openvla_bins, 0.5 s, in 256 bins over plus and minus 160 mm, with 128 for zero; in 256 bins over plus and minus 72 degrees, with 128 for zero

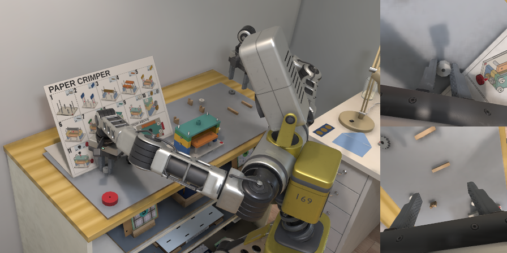R 199 -189 1821, -11 82 56, 54 52 -66, 80. L -289 146 1498, -11 82 56, -91 -31 27, 23. Base. Camera 1016, 10 -82 -56

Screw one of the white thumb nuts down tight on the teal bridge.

128 128 128 128 128 128 185 157 99 122 129 119 122 0 128 128 128
